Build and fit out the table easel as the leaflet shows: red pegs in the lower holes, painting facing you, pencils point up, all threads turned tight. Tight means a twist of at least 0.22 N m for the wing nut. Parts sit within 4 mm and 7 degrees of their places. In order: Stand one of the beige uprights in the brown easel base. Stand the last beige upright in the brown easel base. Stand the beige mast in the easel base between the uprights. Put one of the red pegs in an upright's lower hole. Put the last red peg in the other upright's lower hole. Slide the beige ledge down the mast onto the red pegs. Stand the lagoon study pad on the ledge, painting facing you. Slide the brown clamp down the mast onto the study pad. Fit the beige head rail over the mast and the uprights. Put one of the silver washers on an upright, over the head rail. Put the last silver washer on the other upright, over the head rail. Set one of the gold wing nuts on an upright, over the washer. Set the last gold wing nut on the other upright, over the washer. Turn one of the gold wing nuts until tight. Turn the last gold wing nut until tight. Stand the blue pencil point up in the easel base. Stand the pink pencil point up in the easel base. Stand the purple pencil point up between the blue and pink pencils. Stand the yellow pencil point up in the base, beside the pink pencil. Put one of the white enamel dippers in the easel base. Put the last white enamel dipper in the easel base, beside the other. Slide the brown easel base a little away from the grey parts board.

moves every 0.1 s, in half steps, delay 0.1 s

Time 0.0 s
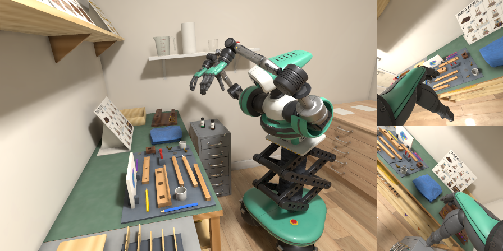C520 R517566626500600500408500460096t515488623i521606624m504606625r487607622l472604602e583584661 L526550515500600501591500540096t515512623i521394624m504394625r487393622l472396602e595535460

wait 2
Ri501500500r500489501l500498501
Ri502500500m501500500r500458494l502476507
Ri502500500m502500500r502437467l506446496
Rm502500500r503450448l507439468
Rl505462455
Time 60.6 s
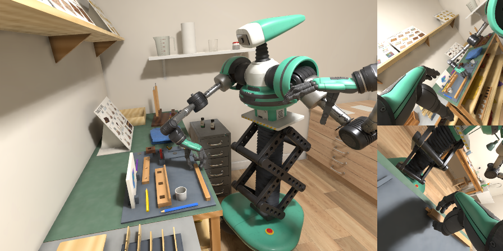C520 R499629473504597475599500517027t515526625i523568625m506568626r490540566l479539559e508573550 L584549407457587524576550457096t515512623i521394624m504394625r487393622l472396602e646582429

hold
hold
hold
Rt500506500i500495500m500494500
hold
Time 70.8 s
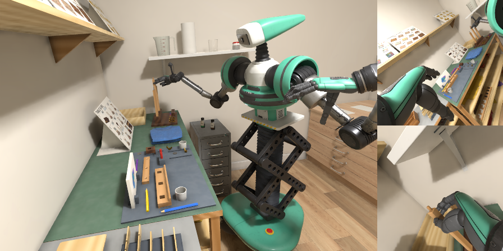C520 R431559675405532496495498600012t516534624i523562625m506561625r490542557l480538554e546591628 L584549407457587524576550457096t515512623i521394624m504394625r487393622l472396602e646582429

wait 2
R503506500501500504500
R504514499503502508500e513514490
R505516496503502508500
R503510498503500508500
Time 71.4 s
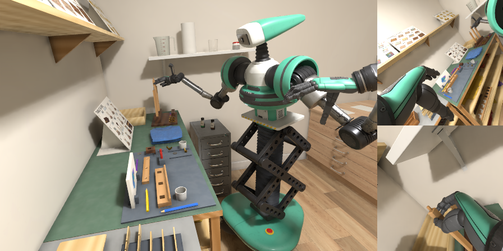C520 R432561676404529497495497600012t516534624i523562625m506561625r490542557l480538554e548593627 L584549407457587524576550457096t515512623i521394624m504394625r487393622l472396602e646582429

hold
hold
hold
hold
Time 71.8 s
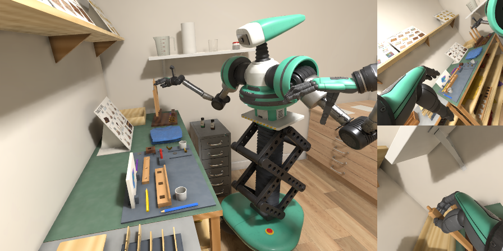C520 R432562675404527497495495600012t516534624i523562625m506561625r490542557l480538554e549594626 L584549407457587524576550457096t515512623i521394624m504394625r487393622l472396602e646582429

hold
R500500497
R500504497
R499506498500502500500
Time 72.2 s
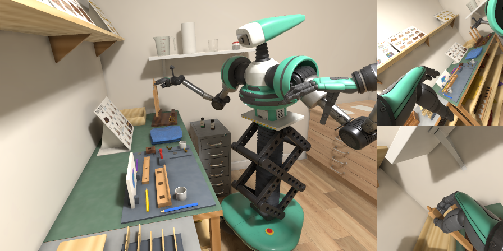C520 R432562675404527497495495600012t516534624i523562625m506561625r490542557l480538554e549594626 L584549407457587524576550457096t515512623i521394624m504394625r487393622l472396602e646582429

R500506500
R500506500
R500506500
R500506500
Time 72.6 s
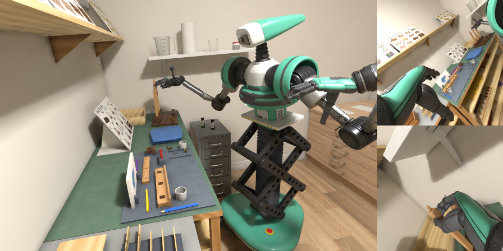C520 R432563675404527498496495600012t516534624i523562625m506561625r490542557l480538554e549594625 L584549407457587524576550457096t515512623i521394624m504394625r487393622l472396602e646582429

R500506500
R500508500
R500510500
R500510500
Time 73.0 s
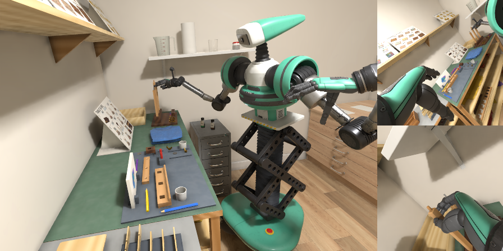C520 R432565675404527498496495600012t516534624i523562625m506561625r490542557l480538554e549595625 L584549407457587524576550457096t515512623i521394624m504394625r487393622l472396602e646582429

R500512500
R500512500
R500512500
R500510500
